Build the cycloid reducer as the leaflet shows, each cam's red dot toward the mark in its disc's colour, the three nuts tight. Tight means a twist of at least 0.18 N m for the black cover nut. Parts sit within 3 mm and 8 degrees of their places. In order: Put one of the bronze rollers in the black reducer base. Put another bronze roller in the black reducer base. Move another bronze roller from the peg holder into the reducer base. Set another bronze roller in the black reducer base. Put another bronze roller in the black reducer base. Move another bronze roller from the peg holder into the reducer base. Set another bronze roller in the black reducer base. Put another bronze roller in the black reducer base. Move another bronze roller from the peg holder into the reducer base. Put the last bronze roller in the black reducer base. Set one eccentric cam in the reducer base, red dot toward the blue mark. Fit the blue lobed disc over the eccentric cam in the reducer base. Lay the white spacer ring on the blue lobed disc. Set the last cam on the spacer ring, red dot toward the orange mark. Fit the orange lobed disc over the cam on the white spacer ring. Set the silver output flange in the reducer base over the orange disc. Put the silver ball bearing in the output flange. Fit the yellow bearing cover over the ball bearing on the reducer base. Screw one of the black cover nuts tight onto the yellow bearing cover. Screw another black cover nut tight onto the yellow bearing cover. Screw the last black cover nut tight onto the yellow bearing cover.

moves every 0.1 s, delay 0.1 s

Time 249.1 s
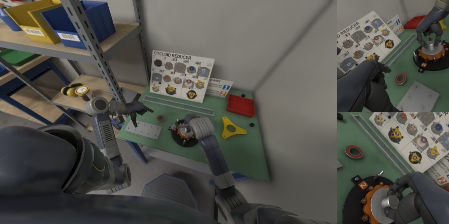C554 R530643327500600499500501600021t515527624i524563625m506564625r490543556l478542551e560631241 L470628334526597497430517431071t515513623i516396624m506457577r490460566l479461560e451631263 E516554

Li507498500m500451544
Lm501443528
Li502497499m501465509
Lm501482500
hold
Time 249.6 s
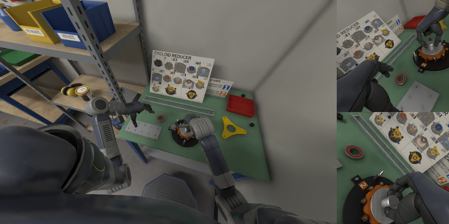C554 R530643327500600499500501600021t515527624i524563625m506564625r490543556l478542551e560631241 L470628334526597497430517431096t515513623i523395625m506400626r490460566l479461560e451631263 E516554

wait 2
Lm500499500
hold
R500500499t501522494i498489497m500489496
Rt500507499i499496499m500496499
Rt500499500i500501500m500501500
Rt500499500i500502500m500502500
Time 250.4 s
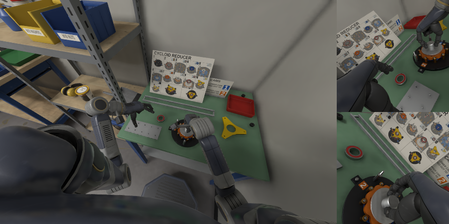C554 R530643327500600500500500600023t515526625i523563625m506565626r490543556l478542551e560631241 L470628334526597497430517431096t515513623i523395625m506394626r490460566l479461560e451631263 E516554

Rt500498500i500503500m500503500
Rt500497500i500504500m500504500
Rt500493500i500509500m500508500r500498504l500498504
Rt500495500m500506500r500499503l500499503
Rr500498506l501498505
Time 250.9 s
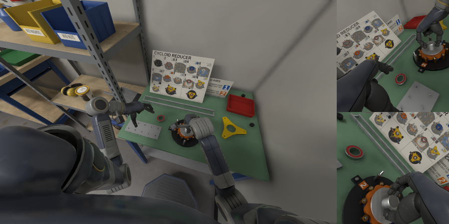C554 R530643327500600499500501600037t515520625i524571626m506572626r490542558l478540553e560631241 L470628334526597497430517431096t515513623i523395625m506394626r490460566l479461560e451631263 E516554

Rr500499504l501500503
R501499499t500501500r500500504l500500503 L502500500500500501500t500489502i500505501m500504500
R501495499r500500502l500500502 L509506506500499503500t500482502i500513501m500512500
R500490499r500500502 L517513514501499506500
R500488499r500500502l501500501 L525520521501498509500t500495500m500511500
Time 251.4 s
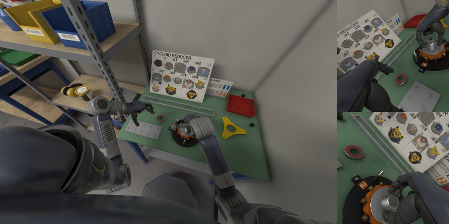C554 R530641327500600499500501600040t515519625i524574626m506574626r490541564l478540558e560631242 L472630336523597497430514430080t515499625i523406627m506402626r490460566l479461560e451631264 E516554

R502487498500500501500r500500502l501500501 L530525525501497511500t500498500i500496499m500502500
R510484495501499502500r500499501 L532528526502498511500t500490500i500502500m500505500r500500499l500500499
R520482490501498502500r500499501l500499501 L530529525502498511500t500498500r500499500l500499500
R533483483502496504500 L523526519502498508500r500500501l501500500
R544486478503494505500 L515521512502498505500i500502500r500500501l500500501
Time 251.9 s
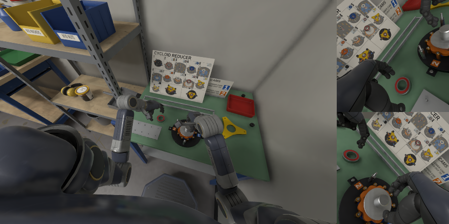C554 R536633324497600501498499600040t515520625i524574626m506574626r490540566l479539559e561631239 L487645350503600499431501428066t515492625i523410626m506411626r490460566l479461559e450631268 E516554

R549489476503493506500 L507511505t500502500
R550492475503494506500 L502503500501500501500
R550494475503494505500
R550496476503493505500
R550497476504493506500
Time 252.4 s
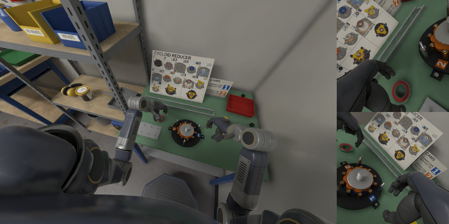C554 R560629313487599506488493599040t515520625i524574626m506574626r490540566l478539560e558632230 L489649353500600500432500427068t515494625i523411626m506411626r490460566l478461560e450631269 E516554

R549498476504494505500
R541499480503495504500
R531499484502496503500
R517499491501497502500
R505499497
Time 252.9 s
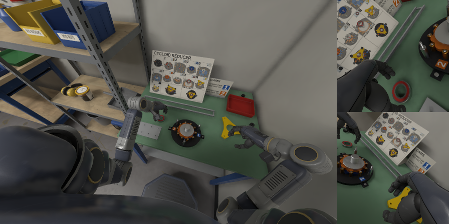C554 R584627301477597511478484596040t515520625i524574626m506574626r490540566l478539560e560631234 L489649353500600500432500427068t515494625i523411626m506411626r490460566l478461560e450631269 E516554

hold
hold
hold
hold
R499500500
hold
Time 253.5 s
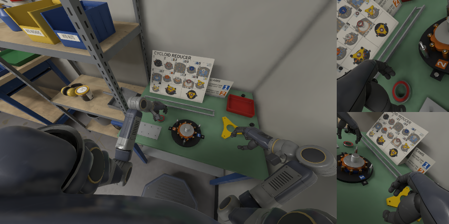C554 R584627301476597510478484596040t515520625i524574626m506574626r490540566l478539560e561631234 L489649352500600500432500427068t515494625i523411626m506411626r490460566l478461560e450631269 E516554

hold
R499500499
hold
L500500499
L501505499
L502511498500499500500
L501513498
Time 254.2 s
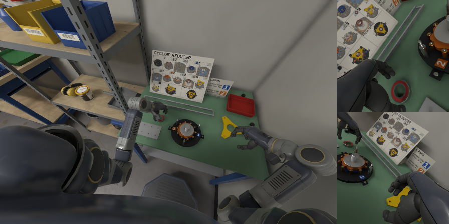C554 R584628301476597510478484596040t515520625i524574626m506574626r490540566l478539560e561631234 L490652352500600500432500427068t515494625i523411626m506411626r490460566l478461560e451631268 E516554

L500512498
L499509499
L499505500
hold
L500500499
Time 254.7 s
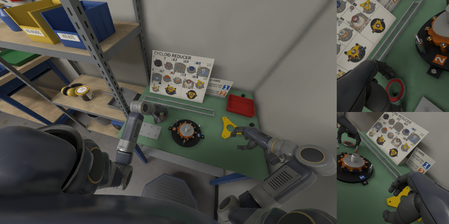C554 R584628301476597510478484596040t515520625i524574626m506574626r490540566l478539560e561631234 L490656352500600500432500426068t515494625i523411626m506411625r490460566l478461560e451631266 E516554

Lt500497500i500502500m500504500
Lt500496500i500503500m500505500
Lt500496500i500503500m500505500
Lt500496500i501503500m500505500
Lt500496500i501504500m500505500
Lt500496500m500505500
Lt500496500i500504500m500505500
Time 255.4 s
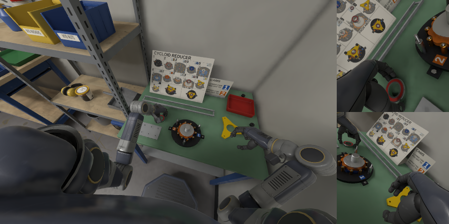C554 R584628301476597510478484596040t515520625i524574626m506574626r490540566l478539560e561631234 L490656352500600500432500426055t515488625i524417626m506419625r490460566l478461560e451631265 E516554

Lt500496500i500505500m500505500
Lt500501500m500501500
Li500506500
Li500506500
Li500506500
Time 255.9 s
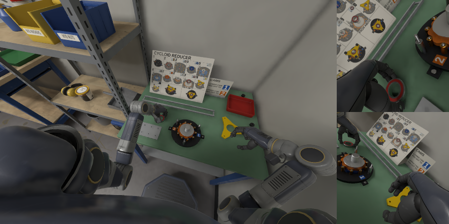C554 R584628301476597510478484596040t515520625i524574626m506574626r490540566l478539560e561631234 L490656352500600500432500426051t515488625i524423626m506421626r490460566l478461560e451631265 E516554

Lt500491499i499503499m500504499r500500499l501500499
Lt501482497i499506498m500508498r500500497l501500497
L499499499t502476496i498510498m500510497
L500495499r500500497l501500497
L501490499t501478496i499513498m500512497r500500497l501500497
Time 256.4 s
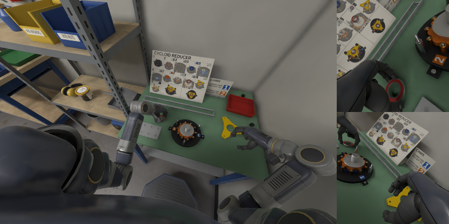C554 R584628301476597510478484596040t515520625i524574626m506574626r490540566l478539560e561631234 L490656352500600500432500426047t515485624i524424625m506423625r490460564l479461558e451631265 E516554

L504481497r500500497
L510473493i499512498r500500497l500500498
L520468487t502477496r500500497l500500498
L529466481
L535468477r500499498l500499498
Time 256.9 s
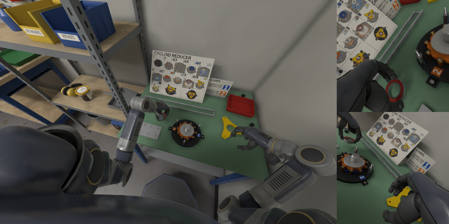C554 R584628301476597510478484596040t515520625i524574626m506574626r490540566l478539560e561631234 L496643348500600500432500426047t515486624i524425625m507423625r490460559l479461554e451631271 E516554

L538472475
L540476474
L541481473r499499499l500499499e505495521
L542490473499501499500
L540499474
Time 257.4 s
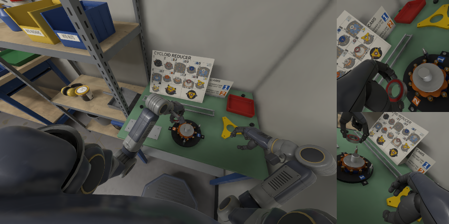C554 R584628301476597510478484596040t515520625i524574626m506574626r490540566l478539560e561631234 L516631336500600500432500426047t515486624i524425625m507424625r490459557l479460552e453629279 E516554

L530511480r500499499l500499499
L517519488
L506514494
hold
hold
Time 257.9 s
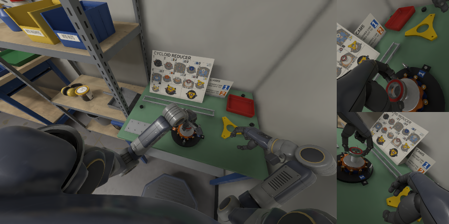C554 R584628301476597510478484596040t515520625i524574626m506574626r490540566l478539560e560631234 L530636327500600499432500427047t515486624i524425625m507424625r490458556l478458551e455629278 E516554

hold
L500501499501500500500
L501503499
L501505499
L500505499
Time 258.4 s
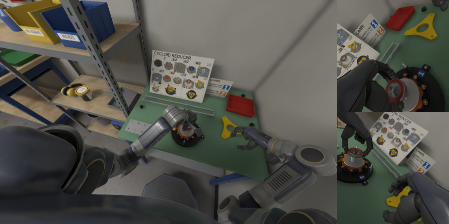C554 R584628301476597510478484596040t515520625i524574626m506574626r490540566l478539560e560631234 L530637327500600500432500427047t515486624i524425625m507424625r490458556l478458551e455629277 E516554

L499505499
L499504500
hold
hold
hold
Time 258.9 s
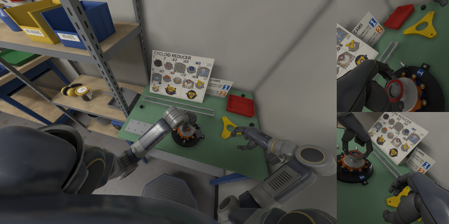C554 R584628301476597510478484596040t515520625i524574626m506574626r490540566l478539560e561631234 L530639327500600500432500427047t515486624i524425625m507424625r490458556l478458551e455630276 E516554

L499505499
L499511499
L499512499
L499511499
L500507499t503477496r500499500
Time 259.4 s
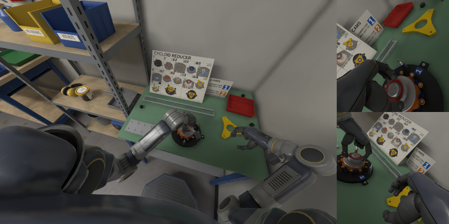C554 R584628301476597510478484596040t515520625i524574626m506574626r490540566l478539560e561631234 L530643327500600500432500427047t515486624i524425625m507424625r490458556l478458551e454630273 E516554

hold
hold
L499499499
hold
Rt500496501i499505501m500496498
Rt500487502i497515502m499482487
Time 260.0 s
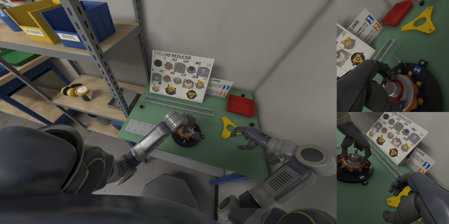C554 R584628301476597510478484596040t515519625i524574626m506574625r490540566l478539560e561631234 L530645327500600500432500427047t516486624i524425625m507424625r490457556l478458551e454631271 E516554

Rt500477500i495522500m499473469
Rt501475497i495522497m500478461
Rt501482497i495516497m501489469
hold
Rm501498493
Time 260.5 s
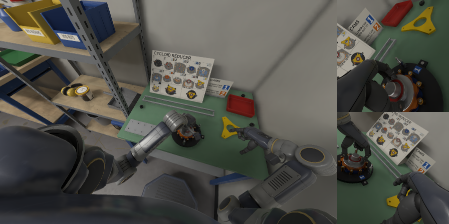C554 R584628301476597510478484596069t515490623i517604624m506544581r490540566l478539560e561631234 L530645327500600500432500427047t516486624i524425625m507424625r490457556l478458551e454631271 E516554

Rm500500495
hold
hold
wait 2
Lt501485498i499507499m499507499
Lt500496500i500502500m500502500
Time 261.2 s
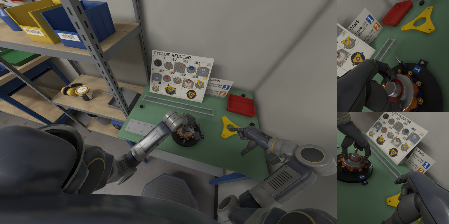C554 R584628301476597510478484596071t515488623i516605624m506544575r490540566l478539560e561631234 L530645327500600500432500427047t516486624i524425625m507424625r490457556l478458551e454631271 E516554

Lt500501500i500499500m500499500
Lt500502500i500498500m500498500
Lt500503500i500497500m500497500
Lt500505500i500493500m500495500r500500501l500500501
Lt500506500i500491500m500493500r500501502l500502504
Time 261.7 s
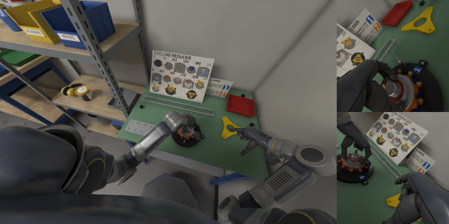C554 R584628301476597510478484596071t515488623i516605624m506544575r490540566l478539560e561631234 L530645327500600500432500427054t516490624i525421626m506420625r490457556l478458551e454631272 E516554

Lt499503500i499494500r500502506l500501503
Lr500501504l501502505
Lt499499500l500500503
R501501501t499505501i499489501 L499498499m500499500r500500502l500500503
R505506508499501498500t499511501i499482498 L499493499l500500502
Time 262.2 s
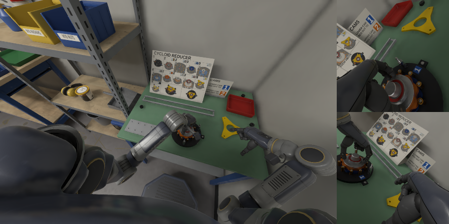C554 R584628302476597510478484596068t515490624i515602625m506544575r490540566l478539560e561631234 L530645327500600500432500427064t515493624i524414626m506414625r490459562l478460557e454631272 E516554

R510512516498501495500t500514501i500485495 L498487500r500500502
R515517523497500493500t500511497i500486484 L491483501r500500502l501500501
R518522528496501492500t500510492i501488486 L482481502500501498500r500500502l501500501
R519524530496501492500t501512483i502490490 L469481503499501496500
R518525529497501492500t501510485i502491497 L458482504499501495500r500501501l500501501
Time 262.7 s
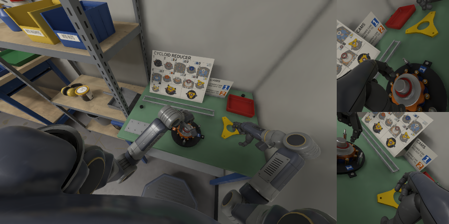C554 R592637313486599505478492597037t515508619i516577609m506544575r490540566l478539560e564631238 L525637328502600500431502427064t515493624i524414626m506414625r490459565l479460559e453630273 E516554

R517526527497501491500t501511490i501495499 L453485504499501495500r500501501
R516526524497501492500t500503500i500499500 L452487504499501495500
R512523518499501494500t500504499i500495499m500500498r500500499l501501499 L452489505500501495500
R507518510500500496500t500503499i500499500m500500499r500501500l501500500 L452491505500501494500
R503509503500500498500t500504498r500500501 L452492505499501494500
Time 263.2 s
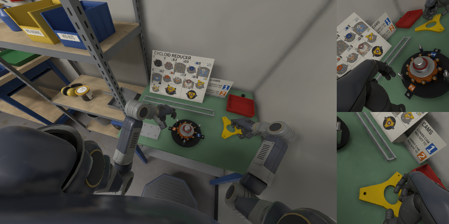C554 R602652326499600499478501597020t516521607i517568607m506544573r490540566l479539559e569629244 L497629331515599499431510429064t515493624i524414626m506414625r490460566l478461560e452632260 E516554

Rt501503500m500500501r500500501 L451493505499501495500
Rt500503499i500496499m501500500r500500499l500500499 L451494505499502495500
Rt500499500i500500501m501500500r500500499l500500499 L454497504499502495500
Rt500501500m500500501l500500501 L463500504499501496500
Rt500500501i500502501m499500501l500500501 L475502503499500497500
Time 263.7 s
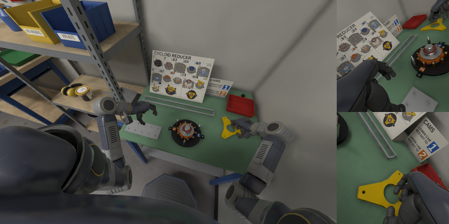C554 R602652326500600499478501598018t517523606i517569608m507544574r490540566l479539559e569629244 L473627334524597497430516430064t515493624i524414626m506414625r490460566l478461560e452632263 E516554

L488502501
L496500499500500500500
hold
hold
hold
hold
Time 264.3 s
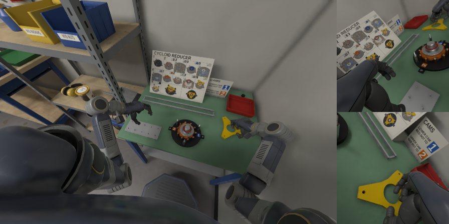C554 R602652326500600499478501598017t517524607i517569608m506544575r490540566l479539560e569629244 L470627334526597497430516430064t515493624i524414626m506414625r490460566l478461560e451631264 E516554

L501501499
hold
hold
hold
R501504499
R503508498
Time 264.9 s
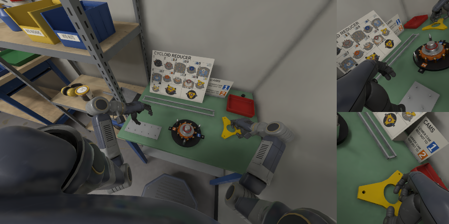C554 R602653326500600499478501598017t517524607i517569608m506544575r490540566l479539560e569629244 L470628334526597497430516430064t515493624i524414626m506414625r490460566l478461560e451631263 E516554

R504510497
R504509497501500500500
R502509497
R501509498
R500509499
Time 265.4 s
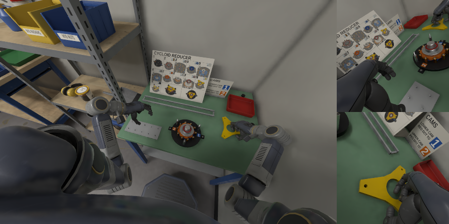C554 R604659325500600500478500598017t517524607i517569608m506544575r490540566l479539560e568630243 L470628334526597497430516430064t515493624i524414626m506414625r490460566l478461560e451631263 E516554

R499508499
hold
R500502499
Rt501504499i500496500
Rt501505500
Ri500495500
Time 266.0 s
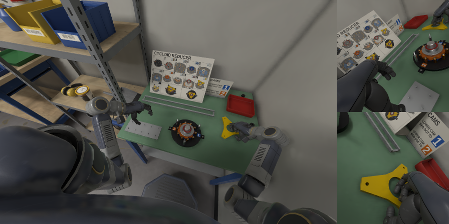C554 R604661325499600500478500598014t517526606i517567607m506544575r490540566l479539560e568630242 L470628334526597497430516430064t515493624i524414626m506414625r490460566l478461560e452632264 E516554

Ri500496501
Rt500502500i500496501
Rt500502500i500496501
Rt500503500i501495500
Rt500503500
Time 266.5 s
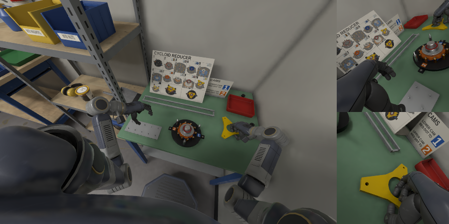C554 R604661326500600500478500598008t517530606i518562607m506543574r490540566l479539560e568630242 L470628334526597497430516430064t515493624i524414626m506414625r490460566l478461560e452631264 E516554

Rt500503500i500495500
Rt500501500i500496501
Rt500502499i500498499m500500499
Rt501510494i502491494m500500497r500500498l500501498
Rt502518490i503485490r500500497l501500497
Rt503518489i504483489m500500497r500500497l501500497
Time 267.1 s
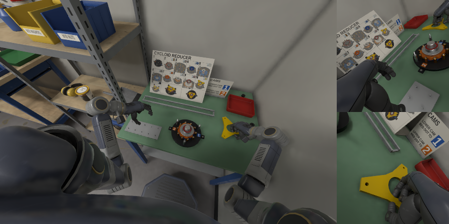C554 R604661325500600500478500598002t517533606i518558607m506543573r490540565l478539559e568630242 L470628334526597497430516430064t515493624i524414626m506414625r490460566l478461560e452631263 E516554

R499500498t502519489i503481489m500500497r500500497l501501497
R499495498m500500497r500500497l501501498
R500489499t502519489i504481488m500500497r500500497l500500498
R500480500t502520488m500500497r500500497l500500498
R499474499
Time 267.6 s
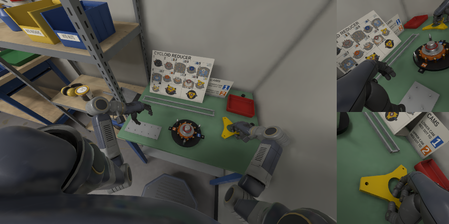C554 R604658325499600500478500598002t518534606i519558608m506544568r490540560l479540554e568629243 L470628334526597497430516430064t515493624i524414626m506414625r490460566l478461560e451631263 E516554

R499471499i504481485m501500497r500501498l500501498
R500472500
R500482499
Rt502519489m500501498r500501499l500501499
hold
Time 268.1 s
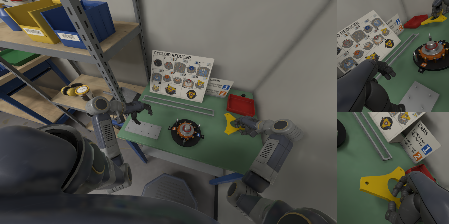C554 R604646325500600500478500598001t518534606i519558609m507544564r490541558l478541552e571628246 L470628334526597497430516430064t515493624i524414626m506414625r490460566l478461560e451631263 E516554

hold
R492491499501499500500r499501499
R483483498501497501500
R473482497501495501500
R466484497502494501500
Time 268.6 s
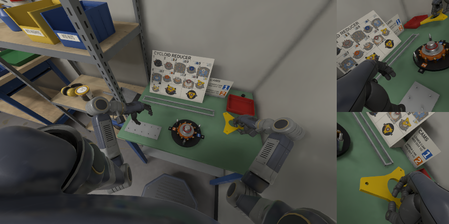C554 R597641325499600501474499597002t518534606i519558609m507545563r490542556l478542551e570628246 L470628334526597497430516430064t515493624i524414626m506414625r490460566l478461560e451631263 E516554

R462487497502493501500
R462489496502493502500
R462491496502493502500
R462493496502493502500
R461494496502493502500
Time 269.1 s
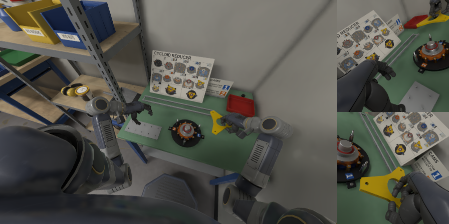C554 R578636323497600504463495593002t518534606i519558609m507545563r490542556l478542551e566630243 L470628334526597497430516430064t515493624i524414626m506414625r490460566l478461560e451631263 E516554

R461494496502493501500
R461495497503493501500
R461497497503493502500
R462498496502493502500
R462499496502493501500t502518490i504480484r500501499
